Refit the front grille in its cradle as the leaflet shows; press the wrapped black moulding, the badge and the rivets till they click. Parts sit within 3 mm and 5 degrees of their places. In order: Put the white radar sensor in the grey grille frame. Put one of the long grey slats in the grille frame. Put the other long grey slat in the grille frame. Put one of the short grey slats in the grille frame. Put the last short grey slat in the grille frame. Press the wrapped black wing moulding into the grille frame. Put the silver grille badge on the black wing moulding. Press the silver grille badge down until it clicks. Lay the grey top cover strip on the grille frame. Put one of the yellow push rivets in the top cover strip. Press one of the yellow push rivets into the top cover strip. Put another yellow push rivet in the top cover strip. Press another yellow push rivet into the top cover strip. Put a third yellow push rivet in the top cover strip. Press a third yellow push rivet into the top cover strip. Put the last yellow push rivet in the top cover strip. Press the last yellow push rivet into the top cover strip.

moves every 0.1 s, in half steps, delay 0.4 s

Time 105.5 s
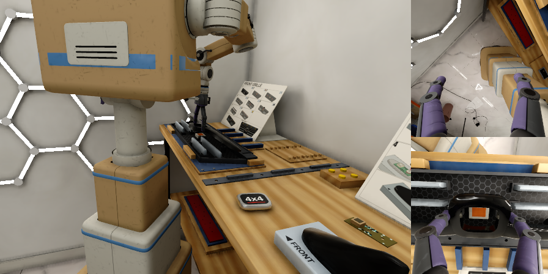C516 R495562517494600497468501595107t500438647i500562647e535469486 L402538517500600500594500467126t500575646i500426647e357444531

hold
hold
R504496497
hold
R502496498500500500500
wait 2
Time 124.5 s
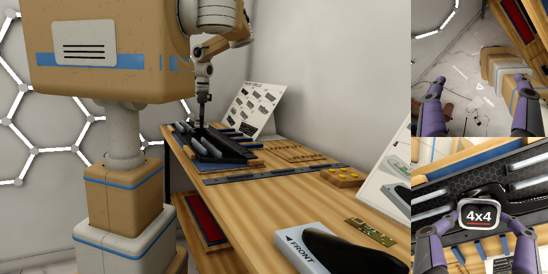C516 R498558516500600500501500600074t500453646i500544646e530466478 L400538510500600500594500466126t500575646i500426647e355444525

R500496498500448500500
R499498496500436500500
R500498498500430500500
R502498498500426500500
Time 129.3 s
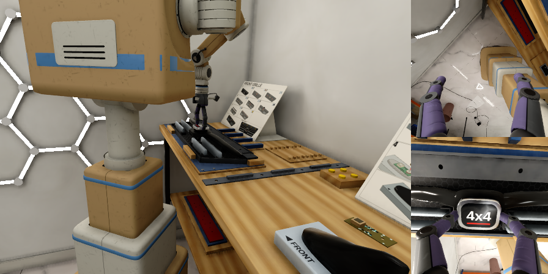C516 R497562517500600500533500406074t500453646i500544646e523459480 L400538511500600500594500465126t500575646i500426647e355444525

hold
hold
Rt500528495i500460490
Rt500501500i500500501
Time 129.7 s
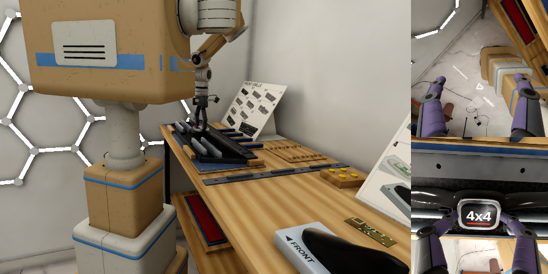C516 R497563517500600500533500406074t500453646i500544646e523460480 L400538511500600500594500465126t500575646i500426647e355444525

Rt500498500i500502500
Rt500496500i500503500
Rt500495500i500505500
Rt500495500
Rt500499500i500503500
hold
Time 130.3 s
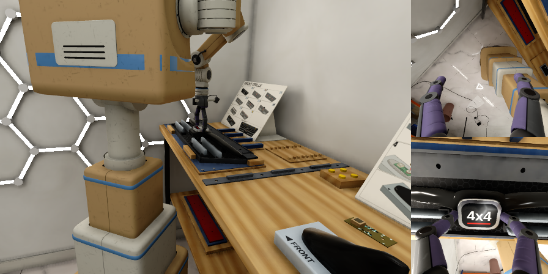C516 R497563517500600500533500406079t500452646i500547647e523460480 L400538510500600500594500465126t500575646i500426647e355444525

hold
hold
R501482492
R504466485
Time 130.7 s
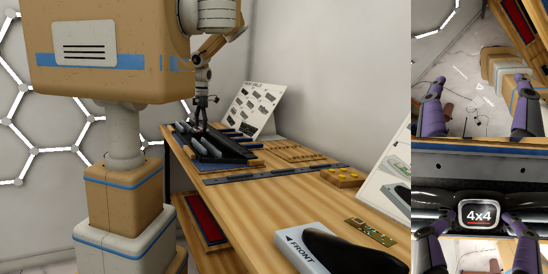C516 R497563517500600500533500406087t500448646i500551647e523460480 L400538510500600500594500465126t500575646i500426647e355444525

R513472464
R523488444
R523502442
R518508453
R508516473
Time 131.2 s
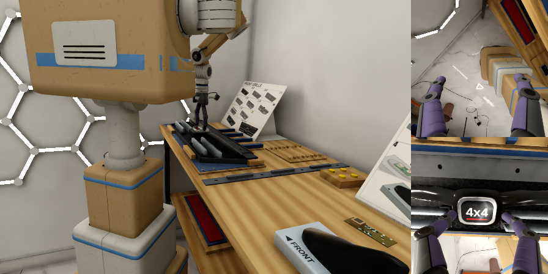C516 R498559516500600500533500406087t500448646i500551647e524457480 L400538511500600500594500465126t500575646i500426647e355444525

R503520490
R500522498
R501526496t500500501
R503526494
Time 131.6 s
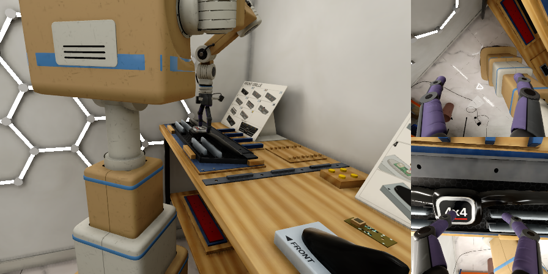C516 R502560505500600500533500406087t500448646i500551647e533455477 L400538510500600500594500465126t500575646i500426647e355444525

Rt500499502
hold
R501522494t500498503
hold
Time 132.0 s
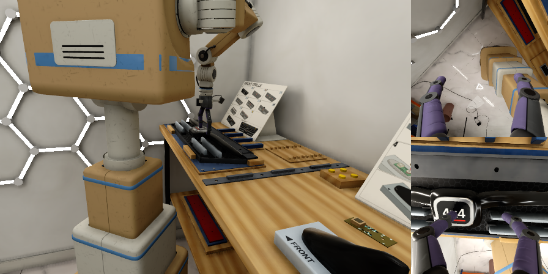C516 R502562505498600504533505406085t500450645i500551647e535457476 L400538510500600500594500465126t500575646i500426647e355445525

hold
Rt500496502
hold
R503520494t500503501i500494500
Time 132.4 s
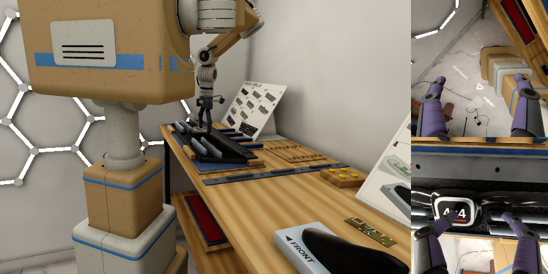C516 R502562505498600505533506406084t500450645i500551647e536457476 L400538510500600500594500465126t500575646i500426647e355445525

R505500491t500510500i500488500
R512482484i500488500
R539480458t500511500i500488500
R565484429t500506500i500488500
R579494413t500508500i500488500e586500448
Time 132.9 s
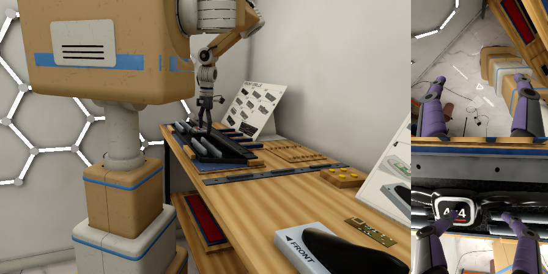C516 R502562505498600505533506406082t500450646i500549647e536457475 L400538510500600500594500465126t500575646i500426647e355445525

R583498412t500511500i500488500e594518435
R582500416t500512500i500488500e591524425
R584500416t500513500i500495500e584520416
R582498416t500506500i500494500e578518405
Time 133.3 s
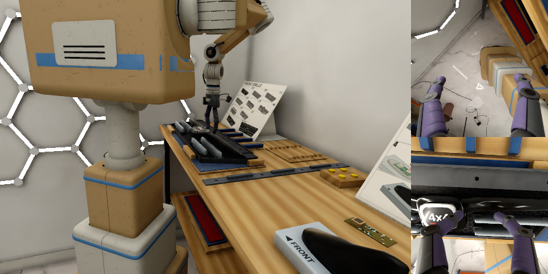C516 R513559493499600501533501406053t500463647i500532647e548454468 L400538510500600500594499466126t500575646i500426647e355444525

R581498414t500503500i500499500e570520394
R581498414t500508497i500486496e563524383
R582498416t500502499i500498499e550520376
R583498414t500509497i500488496e537516372
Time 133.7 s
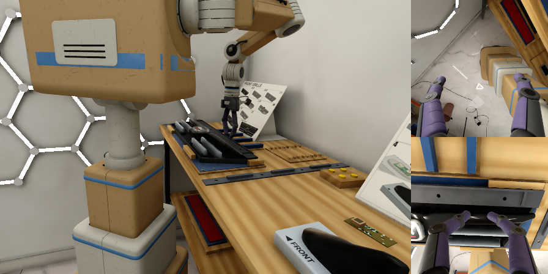C516 R531559476499600500533501406028t500478647i500522647e567458450 L400538510500600500594500465126t500575646i500426647e355444525

R582498416t500498501i500504502e521510374
R582498416
R578500419
R576504419
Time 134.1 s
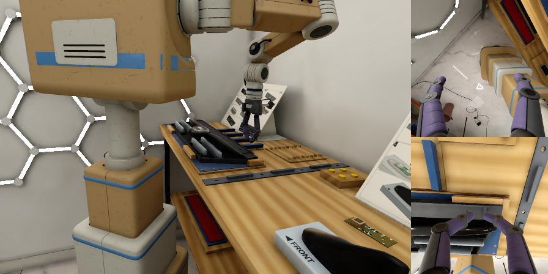C516 R546559460499600500533501406017t500482645i500515645e576461429 L400538510500600500594500465126t500575646i500426647e355444525

R567510426
R542526452
R517536479
R503528496
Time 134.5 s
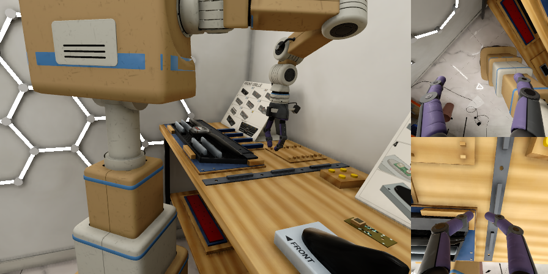C516 R563560443499600500533501406021t500481646i500518647e579464401 L400538510500600500594500465126t500575646i500426647e355444525

R498512500
hold
hold
hold
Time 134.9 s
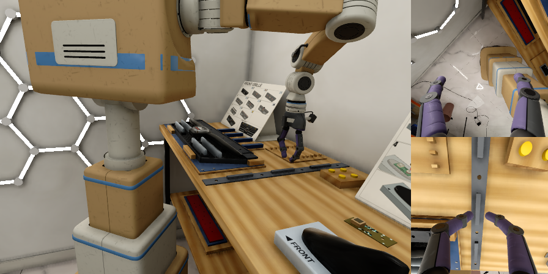C516 R571566434499600500533500406022t500480646i500519647e576467389 L400538510500600500594500465126t500575646i500426647e355445525

hold
hold
hold
R496496501
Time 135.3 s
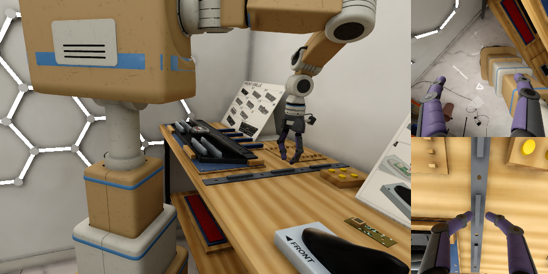C516 R571567434499600500533500406022t500480646i500519647e576467389 L400538510500600500594500465126t500575646i500426647e355444525

R496496503
hold
hold
hold
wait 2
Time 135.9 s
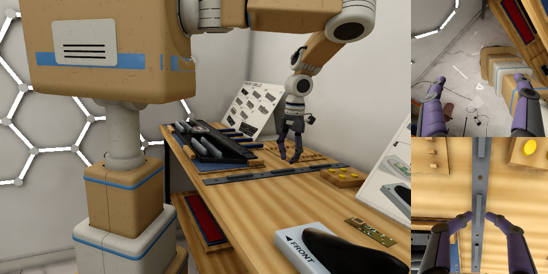C516 R571567435499600500533500406022t500480646i500519647e576467390 L400538510500600500594500465126t500575646i500426647e355444525

hold
R485516496500502498500
R475534493
R479540495500502498500
R492536499e500510518
R498520498
hold
R498498500502500500500
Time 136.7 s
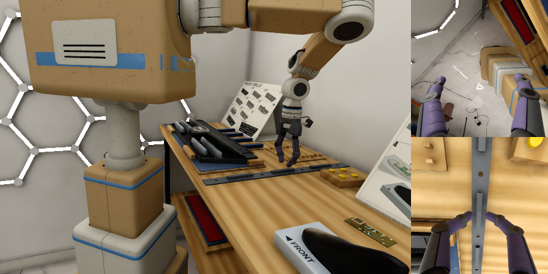C516 R569571434500600500532500405022t500480646i500519647e577468392 L400538510500600500594500465126t500575646i500426647e355444525

R498498498i500501500
hold
Rt500505500i500495500
hold
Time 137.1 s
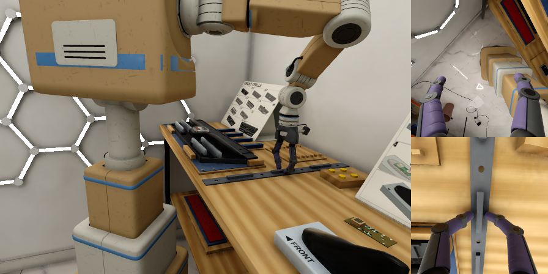C516 R568576434500600499532499405021t500480646i500518647e577469395 L400538510500600500594500465126t500575646i500426647e355444525

hold
Rt500502500i500495500
Rt500499500i500495500
Ri500495500
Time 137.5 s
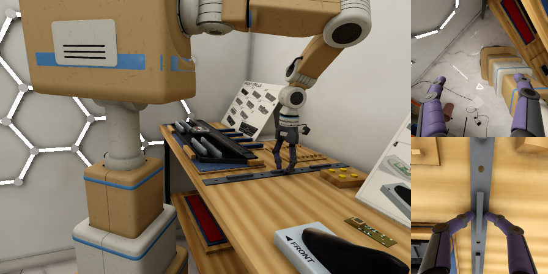C516 R568576434500600500532500405016t500484646i500516646e577469394 L400538510500600500594500465126t500575646i500426647e355445525

Rt500506498i500492497
hold
Rt500508498i500493497
Rt500507498i500492497
Rt500507498i500490496
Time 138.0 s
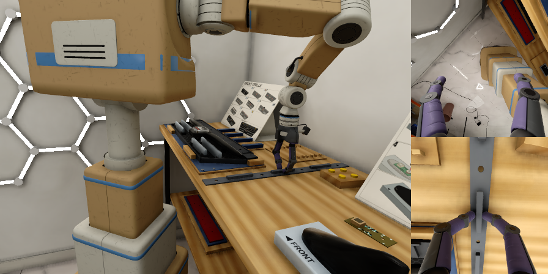C516 R568576434500600500532500405012t500483646i500512647e577469394 L400538510500600500594500465126t500575646i500426647e355445525

Rt500508497i500488495
Rt500509497i500487494
R498494498i500485493
R498474498t500510496i500484493
R498450500t500511495i500483492
R494426503500502500500t500512495i500482492
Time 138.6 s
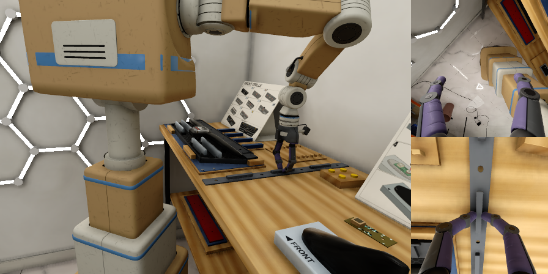C516 R568576434500600500532500405007t500487646i500511646e577469394 L400538510500600500594500465126t500575646i500426647e355445525

R489418510500506500500t500513495i500481491
R470434534500518500500t500514494i500480490
R448460564498534500500t500515493i500479489
R437480583498544500500i500477488
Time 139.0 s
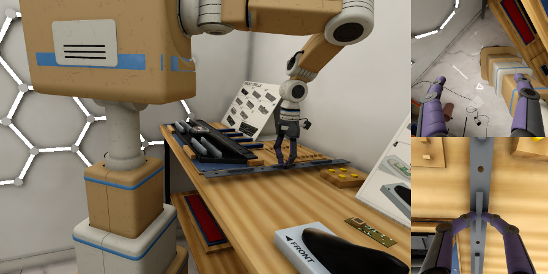C516 R568569434500600500532500405007t500487646i500510646e577468391 L401538510500600500594500465126t500575646i500426647e355445525

R433492590500548500500t500516492i500476487
R431496590500548500500e499494629
R434496592500550502500t500517492i500474486e485496629
R440496591502550500500t500518491i500473485e476498618
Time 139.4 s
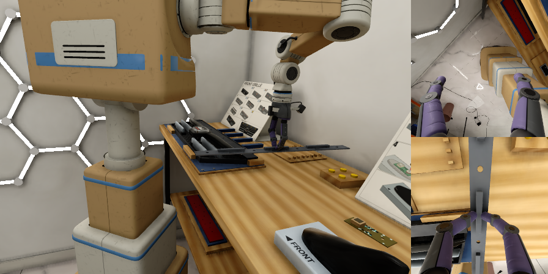C516 R561558443501600500515500401006t500487646i500510646e578466396 L400538510500600500594500465126t500575646i500426647e355445525

R440498593502550500500t500519491i500472484e465500616
R442496595500548500500t500520490i500471483e458494607
R444496596500548502500i500470482e449488604
R446496596502548500500t500521489i500469481e442490597
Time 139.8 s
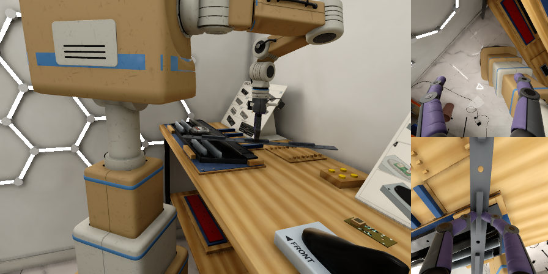C516 R548558463500600500480500402006t500488646i500510646e578466423 L400538510500600500594500466126t500575646i500426647e355444525

R449496598502550500500i500468480
R449494598502548500500
R450496594502548500500e427504574
R450498595502548500500e417500572
